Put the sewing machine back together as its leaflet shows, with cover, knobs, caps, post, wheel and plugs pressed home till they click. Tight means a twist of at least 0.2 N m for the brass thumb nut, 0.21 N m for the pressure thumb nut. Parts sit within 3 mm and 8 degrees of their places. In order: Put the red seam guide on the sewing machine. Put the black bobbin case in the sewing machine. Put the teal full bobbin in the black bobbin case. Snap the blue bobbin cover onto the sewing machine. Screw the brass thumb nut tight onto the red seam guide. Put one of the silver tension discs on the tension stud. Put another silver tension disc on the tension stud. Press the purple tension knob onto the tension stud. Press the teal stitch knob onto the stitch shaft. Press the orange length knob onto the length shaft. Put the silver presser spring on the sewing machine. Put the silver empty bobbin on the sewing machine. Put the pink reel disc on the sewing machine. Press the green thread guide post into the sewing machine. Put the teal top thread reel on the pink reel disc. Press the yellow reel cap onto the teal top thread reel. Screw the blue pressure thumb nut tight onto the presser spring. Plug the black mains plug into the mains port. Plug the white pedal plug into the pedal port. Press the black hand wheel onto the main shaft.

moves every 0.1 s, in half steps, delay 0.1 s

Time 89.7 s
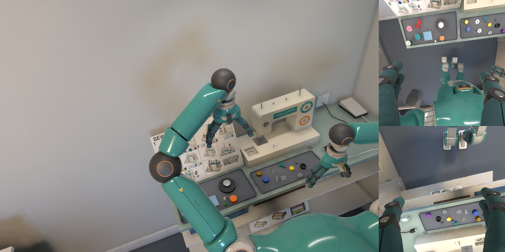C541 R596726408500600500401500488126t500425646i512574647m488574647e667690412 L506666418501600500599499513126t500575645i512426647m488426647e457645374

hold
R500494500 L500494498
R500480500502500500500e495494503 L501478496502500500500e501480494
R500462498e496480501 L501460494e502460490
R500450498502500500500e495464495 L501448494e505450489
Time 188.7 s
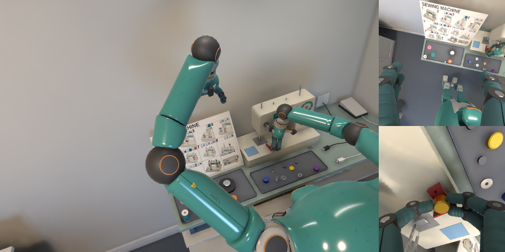C541 R565764494484598508465502407019t500480630i512515631m488516631e632708442 L488634422486596524590502544126t500575645i512426647m488426647e465617353

R500500502502606499500t500507496i500495497m500496497
R500500500502560499500t500501500i500498500m500499500
R500500500500504500500t500498501i500500501m500501501
R500500500500444502500t500497500i500501500m500502500
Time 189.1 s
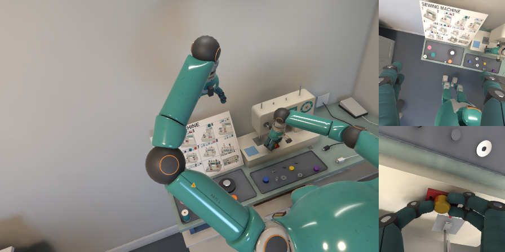C541 R565764495491598516419502441019t500480630i512516631m488516631e631710441 L488634422486596524590502544126t500575645i512426647m488426647e465617353

R500500500500402500500
R500500500500386500500m500501500
R500500502498392500500
R500502500500432500500t500501500i500502500m500501500
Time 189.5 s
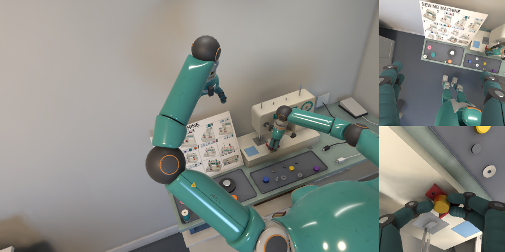C541 R565764495484598508466502406022t500478630i512517631m488518631e632708442 L488634422486596524590502544126t500575645i512426647m488426647e465617353

Rt500502500
hold
hold
R500500500498504500500i500494500m500495500
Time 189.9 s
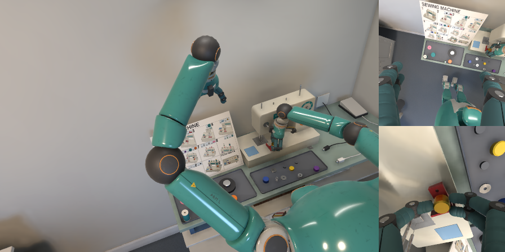C541 R565764494482598503496503400022t500479630i512519631m488518631e631707442 L488634422486596524590502544126t500575645i512426647m488426647e465617353

R500500500498516500500i500494499
R500498500500554500500i500494499m500495499
R500498500502592500500t500503499i500498499m500499499
R500498502502612500500t500506497i500497498m500497498
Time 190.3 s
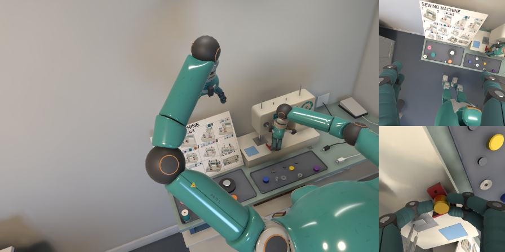C541 R565764494484598505477501403019t500479630i512515631m488515631e631707442 L488634422486596524590502544126t500575645i512426647m488426647e465617353

R500500502500612500500t500507497i500496498
R500498502500570500500t500502499i500498499m500498499
R500498502500516500500t500498500i500500501m500500501
R500498502500454500500t500496500i500501500m500502500
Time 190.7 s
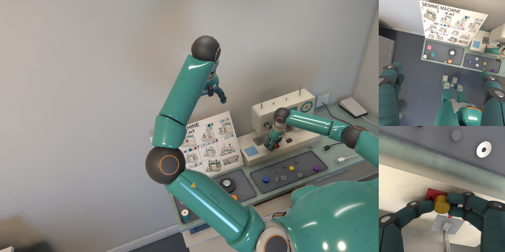C541 R565764495491598515419502441018t500480630i512516632m488516631e631710441 L488634422486596524590502544126t500575645i512426647m488426647e465617353

R500500500500408500500m500501500
R500502500500388500500
R502502500500388500500t500505500i500498499m500496500
R500500500500428500500t500508500m500494499
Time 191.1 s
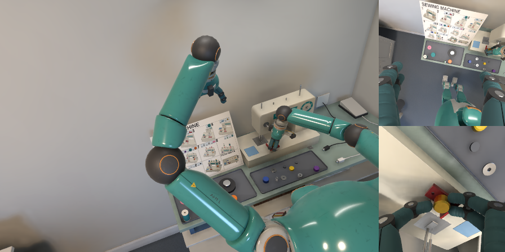C541 R565764495485598509462502407023t500477630i512517632m488517631e632708442 L488634422486596524590502544126t500575645i512426647m488426647e465617353

R500500500500480500500m500499499
R500500500500538500500t500502498i500497498m500497498
R500500498500586500500t500505496i500494497m500494497
R500500498500610500500t500507495i500492496m500492496
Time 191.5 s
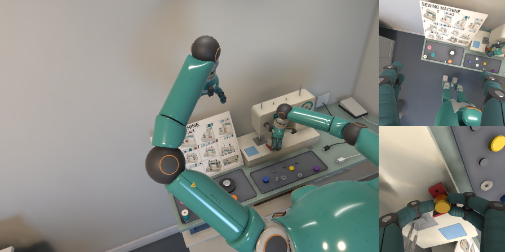C541 R565764495483598505481502402019t500481631i512517631m488516632e631707442 L488634422486596524590502544126t500575645i512426647m488426647e465617353

R500500500500614500500t500506496i500494497m500494497
R500498500500580500500t500502499i500498499m500498499
R500498500502528500500t500499500i500501500m500501500
R500498500500466500500t500498500i500502500m500502500
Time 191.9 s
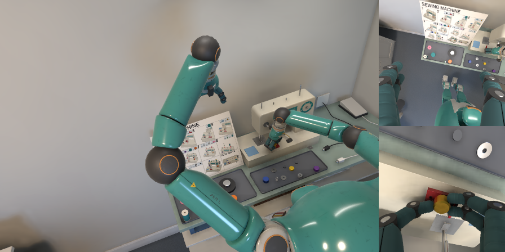C541 R565764495491598515420502440018t500480630i512516631m488515631e630710441 L488634422486596524590502544126t500575645i512426647m488426647e465617353

R500500500500414500500m500502500
R500500500500390500500
R500500500500386500500t500503500i500499500m500498500
R500500500500418500500t500507500i500495500m500494500
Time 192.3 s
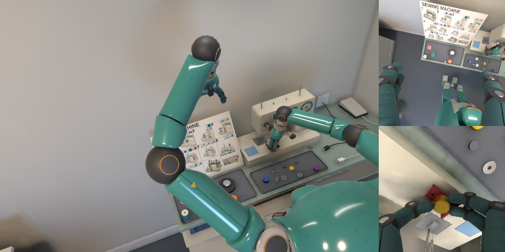C541 R565764495485598509458502409022t500478630i512518631m488517631e632709442 L488634422486596524590502544126t500575645i512426647m488426647e465617353

R500500500500468500500t500502500m500499500
R500500500500528500500t500501499i500499499m500499499
R500502500500578500500t500505497i500497497m500496497
R500500500500606500500t500508495i500495496m500493496
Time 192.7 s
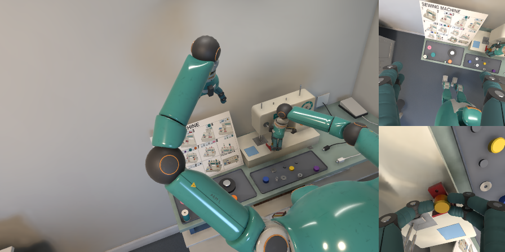C541 R565764495483598505484502401019t500480631i512516632m488516632e631707442 L488634422486596524590502544126t500575645i512426647m488426647e465617353

R498500500500616500500t500507496i500495497m500494497
R498498500502590500500t500503499i500497499m500497499e492504498
R500498500t500499500i500500501m500500501
R500498500500480500500t500498500i500502500m500502500
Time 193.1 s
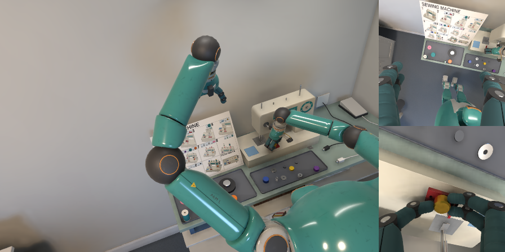C541 R565764495491598515421502439018t500480630i512516631m488516631e631710441 L488634422486596524590502544126t500575645i512426647m488426647e465617353

R500500500498426500500
R500500500498396500500
R500502500500388500500
R500502500500406502500t500502500i500495500m500494500
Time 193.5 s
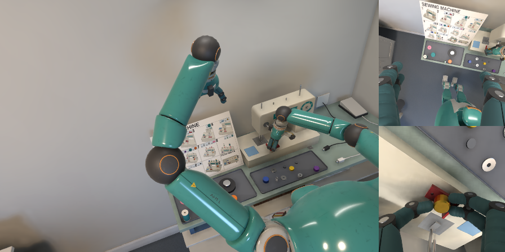C541 R565764495486598510453502412022t500478630i512518631m488518631e632708442 L488634422486596524590502544126t500575645i512426647m488426647e465617353

R500500500
R500498500500508500500i500495500
R500500500500564498500t500504498i500498498m500499498
R500500502502600499500t500507496i500496497m500496496
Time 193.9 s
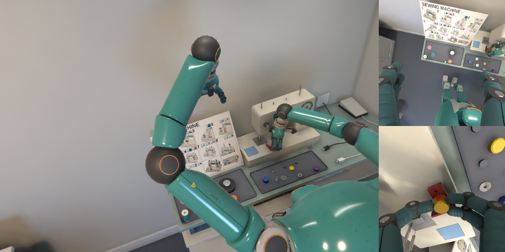C541 R565764494483598505481501402019t500479630i512515631m488514632e631707442 L488634422486596524590502544126t500575645i512426647m488426647e465617353

R500500502502614500500t500510495i500494496m500494496
R500498500502602500500t500506497i500495498m500495498
R500498500500556500500t500501500i500498500m500499500
R500498500500498500500t500498500i500501500m500501500
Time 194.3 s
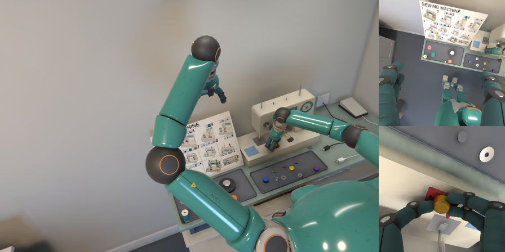C541 R565764495490598515423502436018t500481629i512516631m488515631e631710441 L488634422486596524590502544126t500575645i512426647m488426647e465617353

R500498500500442500500t500497500m500502500
R500500500500404500500i500501500
R500502500498388500500
R502502500498394500500t500507500i500495500m500495500
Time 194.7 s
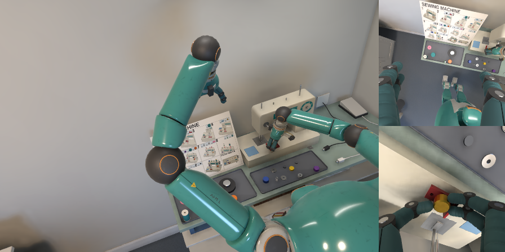C541 R565764495485598510456502410022t500478630i512517631m488517631e631708442 L488634422486596524590502544126t500575645i512426647m488426647e465617353

R500500500500438502500
R500500500500492502500t500503500i500494500m500499500
R500500500500550500500t500503497i500497497m500497497
R500500500500592498500t500507495i500494496m500494496
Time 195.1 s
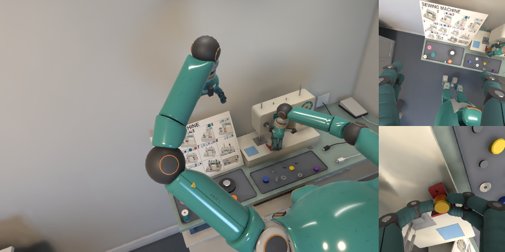C541 R565764494482598503490502401018t500480631i512516632m488515632e631707442 L488634422486596524590502544126t500575645i512426647m488426647e465617353

R500500500502612499500t500508495i500494496m500493496
R500498500502612499500t500506497i500495498m500495498
R500498500502570500500t500502499i500498499m500498499
R500498500500516500500t500499500i500501500m500501500
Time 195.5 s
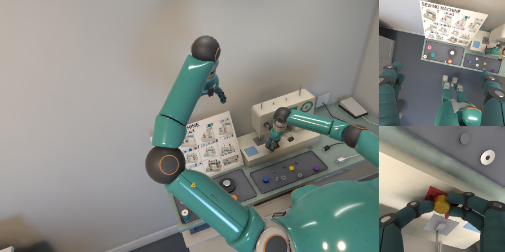C541 R565764495491598515421502439018t500481630i512516631m488515631e630710441 L488634422486596524590502544126t500575645i512426647m488426647e465617353

R500500500500456500500t500498500i500502500m500502500
R500500500500410500500t500498500m500502500
R500500500498390501500
R500500500498390501500t500504499i500498499m500497499
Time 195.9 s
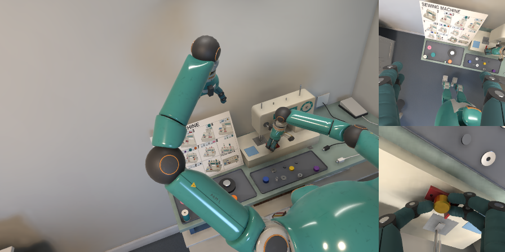C541 R565764495486598510451502413022t500478630i512518631m488517631e631708442 L488634422486596524590502544126t500575645i512426647m488426647e465617353

R500500500500424502500t500507499i500494499m500494499
R500500500502474500500t500502500m500497500
R500500500500532498500t500501499i500499499m500499499
R500502500500582498500t500505497i500497498m500496497e509506498
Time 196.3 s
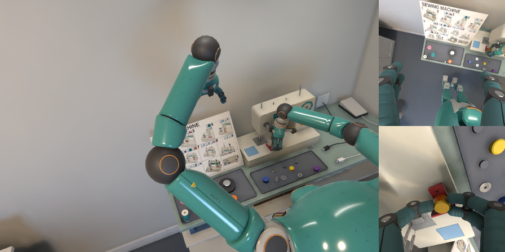C541 R565764494483598504489502401019t500480630i512516631m488516632e631707442 L488634422486596524590502544126t500575645i512426647m488426647e465617353

R498500500502608500500t500509495i500495497m500493496
R500500500502616500500t500509495i500494497
R500498500500586500500t500504498i500497499m500497499
R500498500500534500500t500499500i500500501m500501500
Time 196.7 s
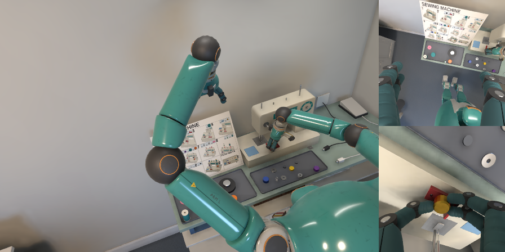C541 R565765495490598515423502436018t500481629i512516630m488515631e631710441 L488634422486596524590502544126t500575645i512426647m488426647e465617353

R500500500500474500500t500497500i500501500m500502500
R500500500500422500500t500498500
R500500500500394500500
R500500500500386502500i500501500
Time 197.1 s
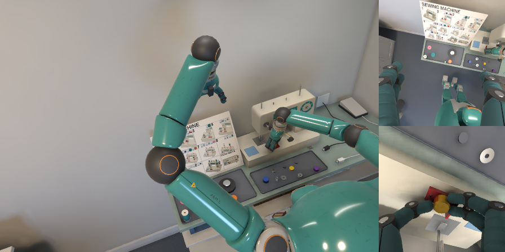C541 R565764495488598513437502422022t500478630i512517631m488517631e632709442 L488634422486596524590502544126t500575645i512426647m488426647e465617353

R500500500500408502500
R500500500500452500500t500501500i500501500m500502500
Rt500502500i500501500
Rm500501500
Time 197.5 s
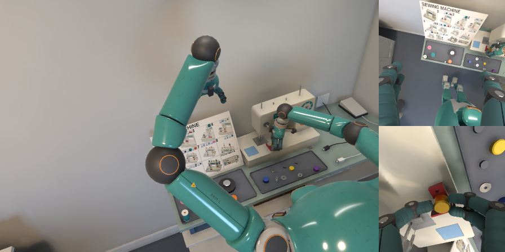C541 R565764494482598503495502400022t500478630i512518631m488518631e631706443 L488634422486596524590502544126t500575645i512426647m488426647e465617353

hold
R500500500500502500500i500495500m500494500
R500498500500506500500
R501498502500530500500i500495500m500494500
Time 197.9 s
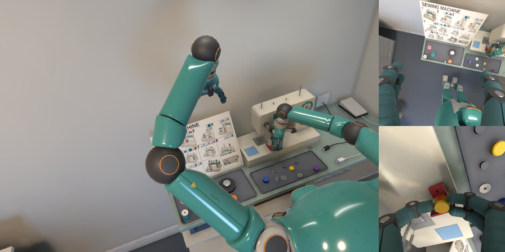C541 R565764494482598503495502400020t500479630i512516631m488516631e631706443 L488634422486596524590502544126t500575645i512426647m488426647e465617353

R501498502500572500500t500503499i500499499m500499499
R501500502500602498500t500506497i500496497m500497497
R500500502500612498500t500509495i500494496m500494496
R500498502502598500500t500506497i500495497m500495497
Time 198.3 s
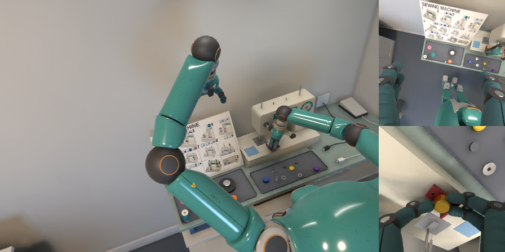C541 R565764495487599511442502418019t500480630i512516631m488516631e632708442 L488634422486596524590502544126t500575645i512426647m488426647e465617353

R500498502502552500500t500501500i500498500m500499500
R500498500500498500500t500497501i500500501m500501501
R500498500500442500500i500501501m500502501
R502500500500402500500i500501500
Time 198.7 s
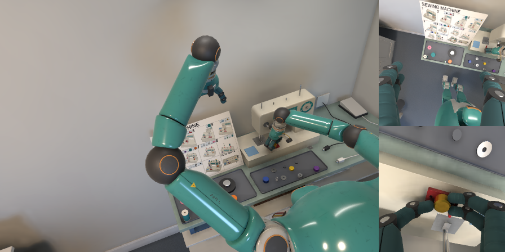C541 R565764495489598514431502427021t500478630i512517632m488517632e631709442 L488634422486596524590502544126t500575645i512426647m488426647e465617353

R502502500498388500500t500499500
R500502500498396501500t500507499i500494498m500498498
R498500500500438502500
R500500500500490500500t500503499i500497499m500498499
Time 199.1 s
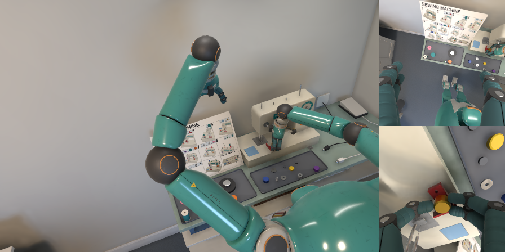C541 R565764495483598503490502401019t500481630i512516632m488517631e631707442 L488634422486596524590502544126t500575645i512426647m488426647e465617353

R500500500500548500500t500503498i500496498m500496499
R500500500502592500500t500506496i500494496m500494497e509506496
R498498500502610499500t500509495i500492496m500492496
R498498501500610498500t500507496i500493497m500494497
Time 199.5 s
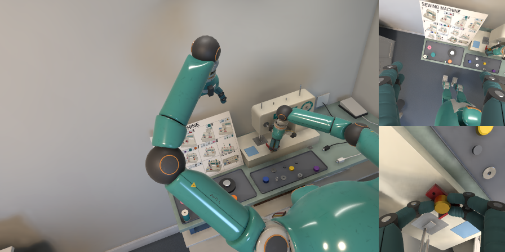C541 R566764495487598512441502419018t500481630i512516631m488516631e632708442 L488633422486596524590502544126t500575645i512426647m488426647e465617352

R500498502500572500500t500503499i500497499m500498499
R500498502502520500500t500499500i500501500m500501500
R500498502500462500500t500498500i500502500m500502500
R500498502500416502500
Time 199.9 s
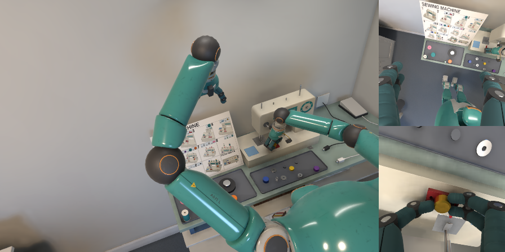C541 R565764495490598514426502432020t500480630i512517631m488517631e631708441 L488634422486596524590502544126t500575645i512426647m488426647e465617353

R500500500500392502500
R500502498500386500500t500503499i500498499m500499499
R500500500500418500500t500507499i500494499m500494499
R500500500500470500500t500502500m500499500
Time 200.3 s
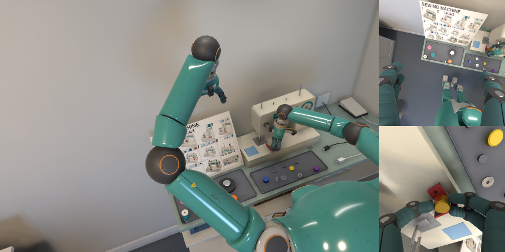C541 R565764495483598504491502400019t500481630i512517631m488517631e631706442 L488634422486596524590502544126t500575645i512426647m488426647e465617353

R500500500500528500500t500501499i500499499
R500500500500578500500t500504497i500497498m500497498
R498500500500604500500t500508496i500495497m500494497
R498500500500612498500t500509495i500493496m500493496
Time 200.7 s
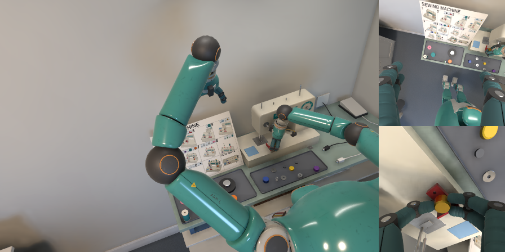C541 R565764495486598511448502415018t500481630i512517631m488517631e632708442 L488634422486596524590502544126t500575645i512426647m488426647e465617353

R498498500500590500500t500505497i500496498m500496498
Rt500499500i500499500m500501500
R500498502500486500500t500498500i500501500m500502500
R500498502500432500500
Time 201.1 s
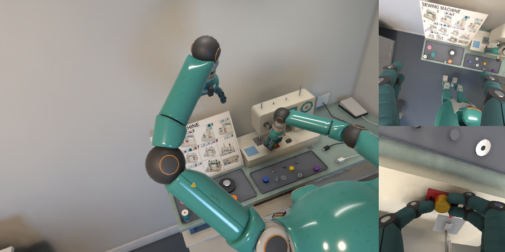C541 R565764495490598514423502436020t500480630i512517631m488517631e631709441 L488634422486596524590502544126t500575645i512426647m488426647e465617353

R500500500500398500500i500501500m500501500
R502502499500388500500
R502502500500402500500t500502500i500495500m500495500
R500500500500448500500
